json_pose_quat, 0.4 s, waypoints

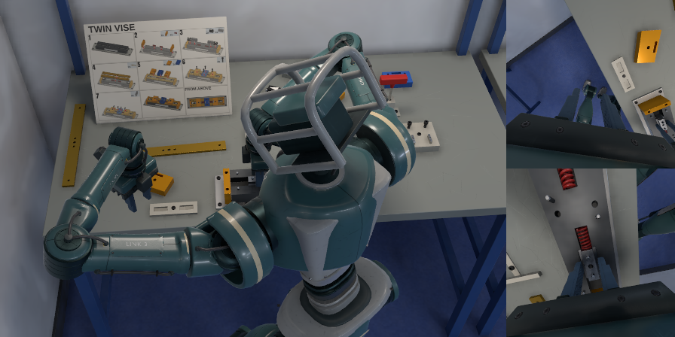R 325 -84 58, -1 0 -100, -82 58 1, 28. L 376 252 175, 1 -1 -100, 21 -98 1, 39. Base. Camera -560 648 1409, 51 -41 -75, -63 -77 -1
{"right": {"position": [0.325, -0.084, 0.058], "rotation": [0.001, 0.460, -0.888, -0.003], "gripper": 0.028}, "left": {"position": [0.376, 0.252, 0.175], "rotation": [0.004, 0.994, 0.105, 0.004], "gripper": 0.039}, "base": [0.000, 0.000, 0.000]}

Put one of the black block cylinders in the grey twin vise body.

{"right": {"position": [0.327, -0.086, 0.083], "rotation": [0.001, 0.452, -0.892, -0.004], "gripper": 0.033}}
